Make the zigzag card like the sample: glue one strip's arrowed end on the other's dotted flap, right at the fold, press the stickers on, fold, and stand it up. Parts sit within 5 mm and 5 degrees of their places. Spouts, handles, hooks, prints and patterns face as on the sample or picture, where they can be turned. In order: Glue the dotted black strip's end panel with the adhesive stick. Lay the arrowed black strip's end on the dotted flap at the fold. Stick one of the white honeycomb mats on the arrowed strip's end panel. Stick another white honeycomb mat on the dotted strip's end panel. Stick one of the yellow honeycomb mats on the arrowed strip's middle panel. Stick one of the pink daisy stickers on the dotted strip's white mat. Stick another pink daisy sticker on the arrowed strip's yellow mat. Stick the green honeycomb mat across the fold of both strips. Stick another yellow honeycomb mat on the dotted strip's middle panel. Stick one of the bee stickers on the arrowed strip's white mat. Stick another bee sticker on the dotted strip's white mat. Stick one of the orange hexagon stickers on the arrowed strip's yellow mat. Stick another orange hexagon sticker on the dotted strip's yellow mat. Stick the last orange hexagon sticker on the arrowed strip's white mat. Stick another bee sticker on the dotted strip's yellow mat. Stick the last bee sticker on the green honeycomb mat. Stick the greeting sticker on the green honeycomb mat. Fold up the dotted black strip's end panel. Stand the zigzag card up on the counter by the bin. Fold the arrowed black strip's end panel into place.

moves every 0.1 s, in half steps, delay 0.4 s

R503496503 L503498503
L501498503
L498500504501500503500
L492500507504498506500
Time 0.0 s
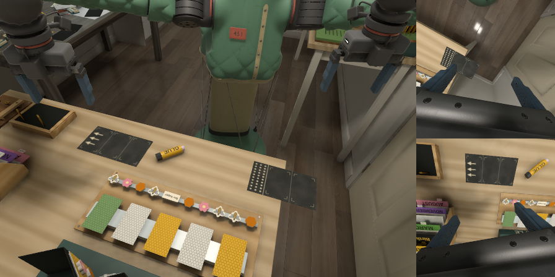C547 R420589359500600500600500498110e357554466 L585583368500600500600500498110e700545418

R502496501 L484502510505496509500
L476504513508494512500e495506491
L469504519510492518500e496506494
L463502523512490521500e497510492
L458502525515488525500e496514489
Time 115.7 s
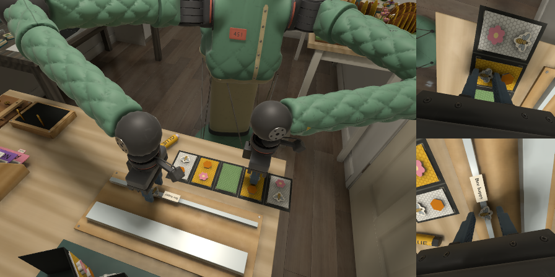C547 R468640331500600500470500405043e381558420 L537644347500600500471500404028e658580381

hold
hold
R501494503 L504506502
R501482503 L504496502
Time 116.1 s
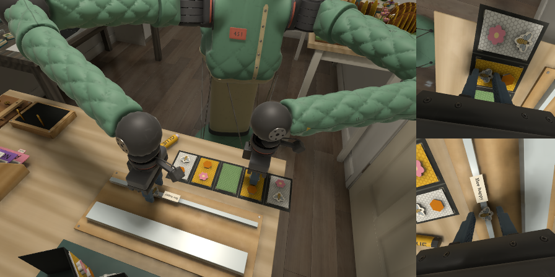C547 R468641332500600500470500405032e381559420 L537644347500600499471499404028e658580381

R501472503 L504486502
R504476502 L501484503
hold
R501496503
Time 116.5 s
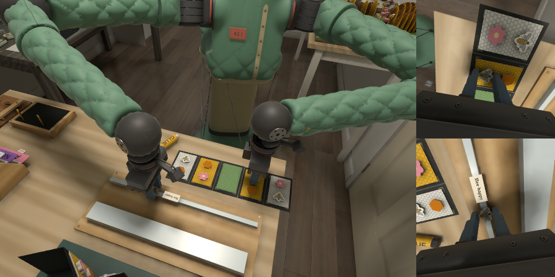C547 R468640332500600500470500405028e381559420 L537644347500600500471500404028e658580381

hold
hold
hold
R529494509e522496477 L504502502500500500510
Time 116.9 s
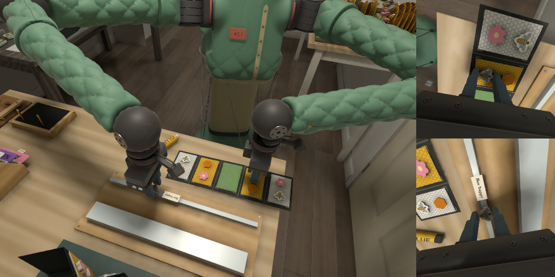C547 R468637331500600500470500405028e381558421 L537643347500600500471500404028e659579381

R560492514e537490462 L504506502500500500507
R580492517e545490455 L504494502
R585494517e548496452 L506478501
R588496518e551496451 L524466491
R590498519 L549464480500498500540
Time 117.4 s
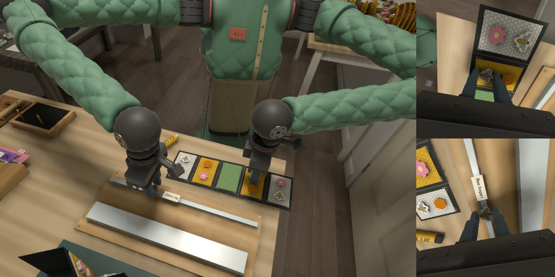C547 R470637332500600500470500405028e382557420 L537643347500600500471500404028e659580381

R592498520500498500500 L574474468500498500540
R592498520 L590488462500500500540e551500528
R590500519e563498450 L598496459500500500540e555504534
R582506518e561498453 L593498459500500500540e550508530
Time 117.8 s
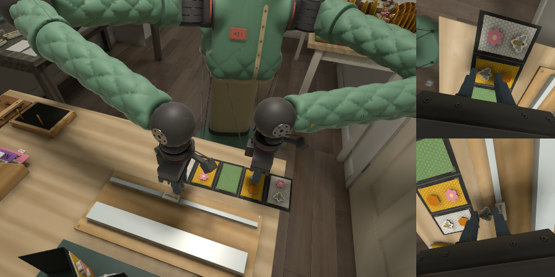C547 R490637335500600500470500405028e393553410 L540639345500600500471500404035e663577383

R568516514 L583498463500500500529
R550528512 L569504470
R525516507 L541502483
R509504504
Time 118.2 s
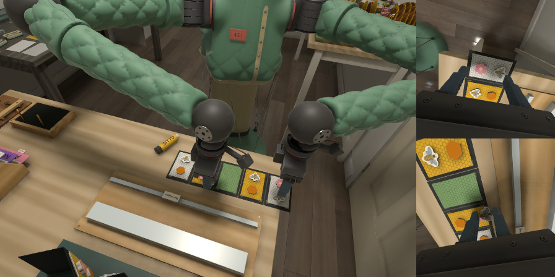C547 R509637339500600500471500404028e404551401 L559637336500600500471500404091e675577390

L497496503498500499500
hold
hold
hold
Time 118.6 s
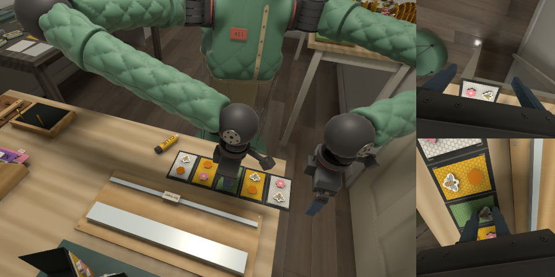C547 R518641340500600500471500404028e409553397 L571638331499600500471500404110e681578394

R497498501
L497498503
R497498503
hold
hold
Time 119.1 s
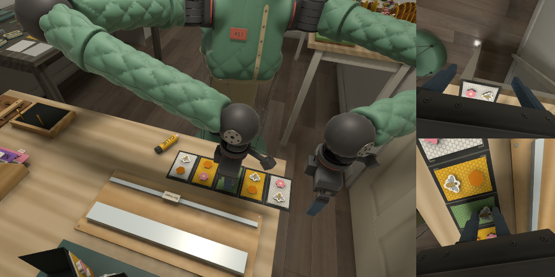C547 R518641341500600500471500404028e409553397 L571638331500600500472499404110e681578394

hold
R501502503500498500500
R502508505
R502510505500498500500
